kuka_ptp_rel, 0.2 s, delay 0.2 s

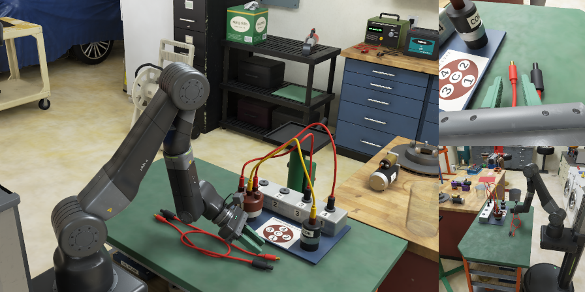R joints 24 48 122 -130 46 -9, 467 -272 40, 31 -74 -60, -93 -37 -1, 31. Torso joints 521. Base. Camera -503 -879 904, 71 56 -43, 63 -78 2

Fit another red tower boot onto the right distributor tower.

PTP_REL {A1 1.33, A2 1.91, A3 -1.68, A4 -1.49, A5 0.56, A6 0.17}
